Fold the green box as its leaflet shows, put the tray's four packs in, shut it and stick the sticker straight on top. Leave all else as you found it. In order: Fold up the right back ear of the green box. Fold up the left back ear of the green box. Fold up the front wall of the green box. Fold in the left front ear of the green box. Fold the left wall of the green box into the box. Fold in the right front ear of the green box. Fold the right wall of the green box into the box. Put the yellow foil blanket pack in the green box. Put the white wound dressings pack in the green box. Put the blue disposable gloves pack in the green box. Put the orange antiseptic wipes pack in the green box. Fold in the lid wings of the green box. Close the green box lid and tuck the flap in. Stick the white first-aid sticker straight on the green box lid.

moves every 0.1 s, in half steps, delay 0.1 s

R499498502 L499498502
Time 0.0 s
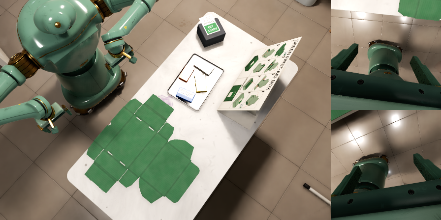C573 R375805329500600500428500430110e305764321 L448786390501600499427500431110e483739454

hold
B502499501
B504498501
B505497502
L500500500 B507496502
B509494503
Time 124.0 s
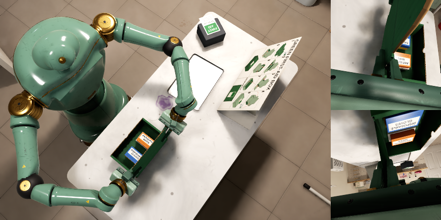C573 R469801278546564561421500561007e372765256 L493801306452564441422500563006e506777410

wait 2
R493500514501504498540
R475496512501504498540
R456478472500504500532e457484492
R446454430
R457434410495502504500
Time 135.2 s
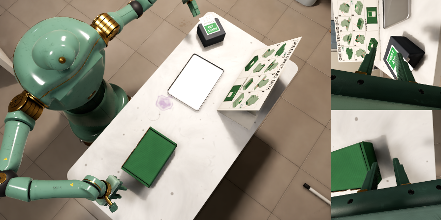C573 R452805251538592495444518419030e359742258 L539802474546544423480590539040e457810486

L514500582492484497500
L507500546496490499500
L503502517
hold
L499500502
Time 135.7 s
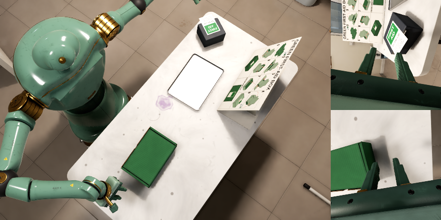C573 R452805250537593495445517418030e360742258 L543803492555538426477593530040e460805488

hold
hold
L506532492490500490496
L511562483478500483500
L515574479474500482500
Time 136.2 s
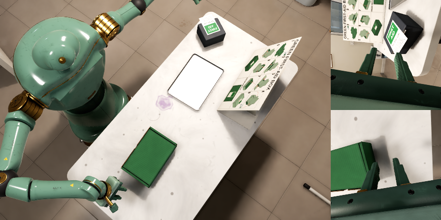C573 R452804250537593494445517418030e360742258 L543805491556534425479594528036e460807486

L517566475476500481500
L521544469485498487500
L525524464
L521510469500500500500
L516502477502500501464
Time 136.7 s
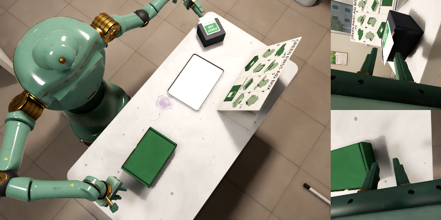C573 R452805250537593494445517418030e360742258 L548820483560514421491599511036e464817476

L508502488
L502500497
hold
L500496500
L500488500
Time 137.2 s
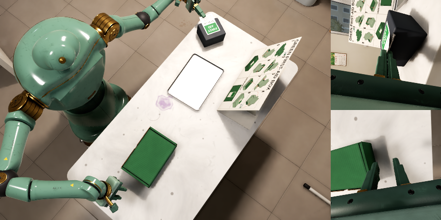C573 R452805250537593494445517418030e360742258 L551820480560515421491599512000e465818474

L500474500
L499458497
L499444494
L501430474505502503500
L503424446514504507500
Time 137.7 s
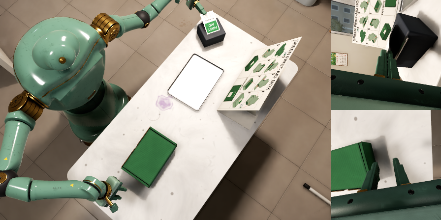C573 R452805250537593494445517418030e360742258 L551812479560515421491599512000e465817476

L503446410528506512500e503498499
L501474385538508516500e505500496
L496490374539508514500e504500498
L487496373537506513500e503496502
L476496375533502508500e503498499
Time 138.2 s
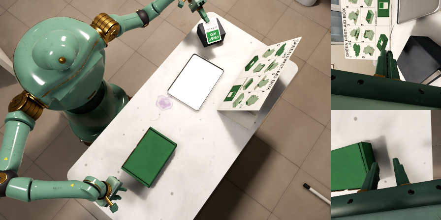C573 R452805250537593494445517418030e360742258 L552800455553542426481591538000e465816476

L468494377529500500500
L465494374526500498500
L461496376520498499500
L457496379511496498500e520492492
L452494378501496498500e525498481
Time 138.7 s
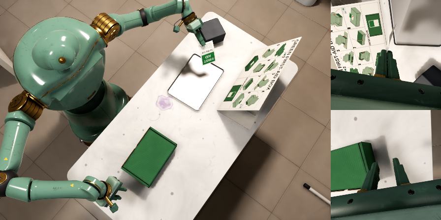C573 R452805250537593494445517418030e360742258 L544799422552562441478577560000e467814477

L450492379497496498500e532494478
L450492379494496498500e543488476
L449492380489494502500e551484467
L447494379484492509500e557488449
L447496379482492512500e555500426
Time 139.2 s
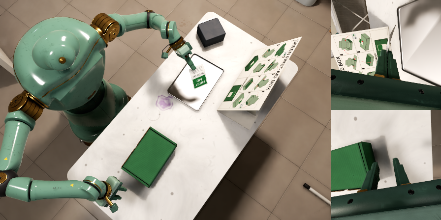C573 R452805250537593494445517418030e360742258 L531797389556560443475578557000e478811470

L447496379482492512500e552514400
L450498379485488514500e544522375
L451500377486484517500e532522357
L451502380489482517500e517520352
L451504380490482515500e501516346
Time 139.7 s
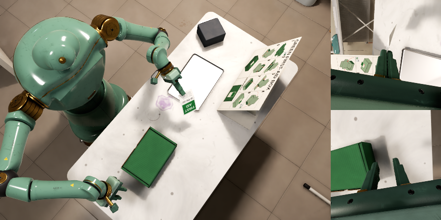C573 R452805250537593494445517418030e360742258 L518797356555559440459581542000e490814442

L451504380496480509500e482512345
L450506381499476504500
L446506388499474497500
L438510392500474490500
L432512398501474481500
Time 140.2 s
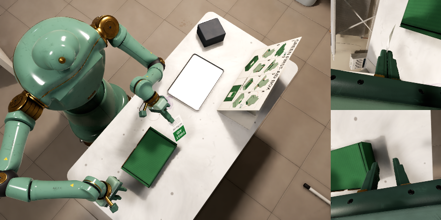C573 R452805250537593494445517418030e360742258 L505799324562560450446579529000e484816402

R499498502 L426512403500474476500
L415512415497478469500e435482417
L404514427493484461500e437484433
L402516441489488459500e438490446
L407516451490492462500e435492453
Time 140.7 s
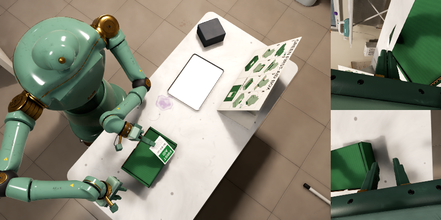C573 R452805250537593494445517418030e360742258 L483802299584541465463591517000e466813376

L425512464493494468500e442492465
L445508474494496477500e456492475
L472504488
L492502497
hold
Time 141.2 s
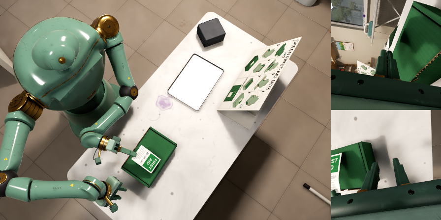C573 R452805250537593495445517418030e360742258 L466805290594516468487599509000e453811367

hold
R531504529500500507500 L494524508499500497500
R562508554500500514500 L491548513496500495500
R578510567499500519500e614476532 L496548509495500494500
R575508568498498518500 L498534503496500495500
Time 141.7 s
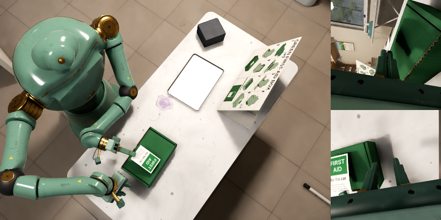C573 R458806256532595495444514418030e369741260 L465810291594514468488599508000e452813369

R573508567498498518500 L499524502498500496500
R575510568499500519500 L499520502498500496500
R575514568499500519500
R569518562499498516500
R549534545499498512500 L499498502
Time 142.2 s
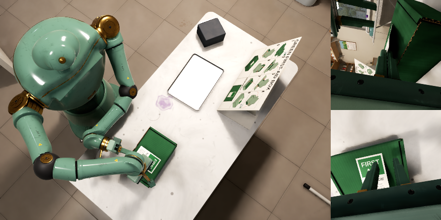C573 R479809274514599494443504418030e400739273 L464817292594509468492600505000e451815371

R530548527
R512548511
R503536502
R500524500
R499516502
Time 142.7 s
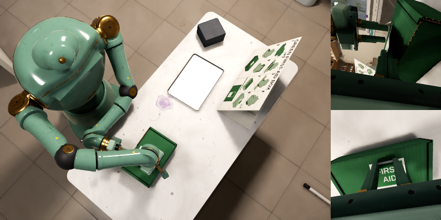C573 R486820281509599495444500417030e411747281 L464817292594509468492600505000e452815371

hold
R500508500
hold
L497496501498500499514
hold
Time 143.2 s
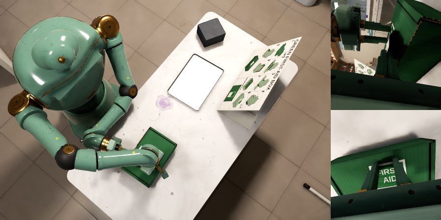C573 R486821281509599495444501417029e411748280 L465817292594509468492600506000e452815371

hold
hold
L497500501
L486496507
L470490511502500501500
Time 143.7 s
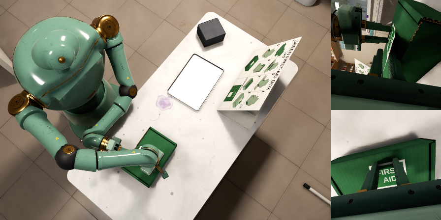C573 R486821281509599495444501417029e411748280 L464816292594509468492600505014e451815371

L467470514503500507500
L475456515503502509500
L505460518503514509500
L535476519503528507500e591496533
R500508500499500502500 L555486523501536506500e623484547
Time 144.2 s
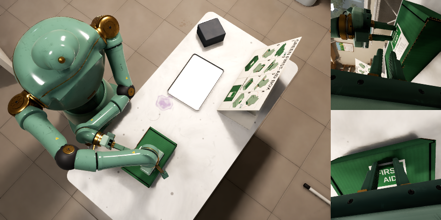C573 R486821281510599495444501417029e411748280 L459809296592515464487599508014e451817372

R499506502 L556488524501536506500e623472557
R493496503 L557488527503536507500
R486486510 L556488528503536507500
R473486518 L558486539508534510500
R463496526 L560482553514532512500e607426599
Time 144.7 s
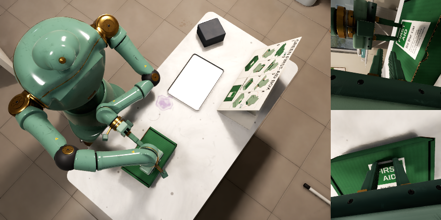C573 R485820282509599494444500417030e410746280 L473806302574521436485598514014e482809388

R473508518 L564480563517532511500e596414614
R488514507 L567480565518530512500e580410627
R499514502 L564480566518530512500e559410634
R497508501 L563478567520530514500
R492496504 L565478568520530514500
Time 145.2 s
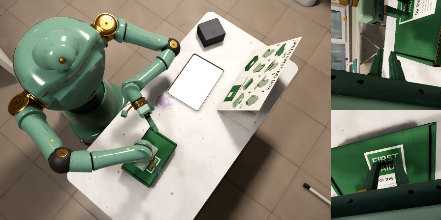C573 R480821285509599494444500417029e407745277 L490801318550537422482593533014e505788419

R486486510 L561480563518528512540
R473486518 L536484539509518508540
R464498524 L514490515502506504540
R474510516 L502498501502500501540
R489514505 L501500498500500500540
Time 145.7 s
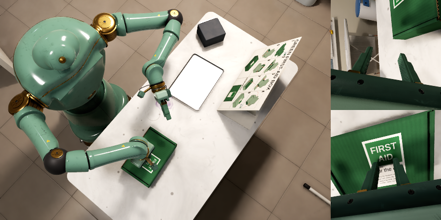C573 R475820289509599494444500417030e404742275 L501796330531550419482587547054e507774444

R499512502 L502500501500500500540
R499508502 L502500501500500500515
R494498505 L500500500
R486486510
R472488520
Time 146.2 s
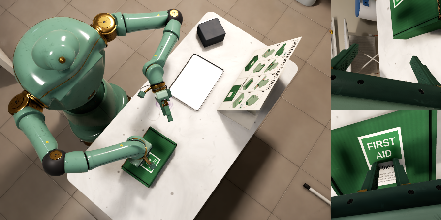C573 R473821290509599494444500417030e403742275 L502797330530550419481586547109e507774444

R464498524e482480495
R473510518
R491512506
R497512501502500501500
R500508500
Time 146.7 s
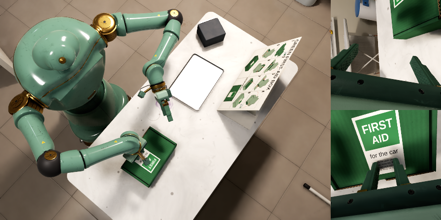C573 R467822294509599494444500417029e400739274 L502797330530550419481586547109e507774444

R500494500
R498474499500500500540
R494446491498500499540
R485430483499500497540
R469436460501502491540
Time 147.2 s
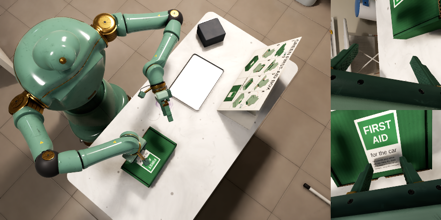C573 R467816293509599494444500417070e398736273 L502797330530550419481586547109e507774444

R455452435501502484500
R446464422501502481500
R441470419501502481500
R441472419500500483500
R441474419500500483500
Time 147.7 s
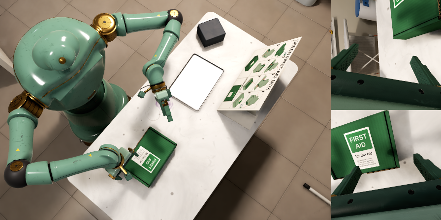C573 R456803276523597494443509418110e374733264 L502796330530550419482586547109e507774444

R443472417501502481500
R445476424501502484500e402538484
R466486455500502490500e445528492
Re482510498
R500498500
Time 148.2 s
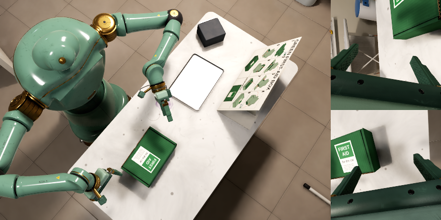C573 R442797257538592495445518419110e349740259 L502796330530550419482586547109e507774444

hold
R500498500
hold
hold
hold
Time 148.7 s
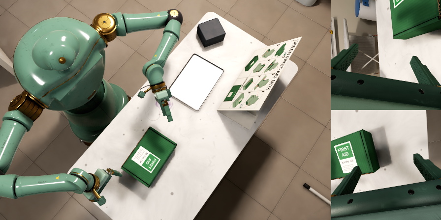C573 R442797257538592494444517419110e349740259 L502797330530550419481586547109e507774444

hold
hold
hold
hold
hold
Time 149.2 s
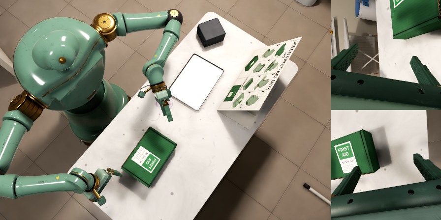C573 R442797257538592494444517419110e349740259 L502797330530550419481586547109e507774444

hold
hold
hold
hold
hold
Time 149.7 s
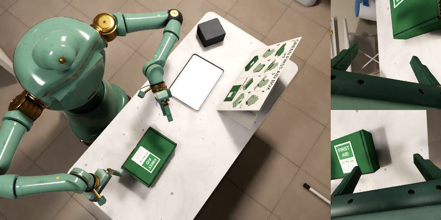C573 R442797257538592494444517419110e349740259 L502797330530550419481586547109e507774444

done
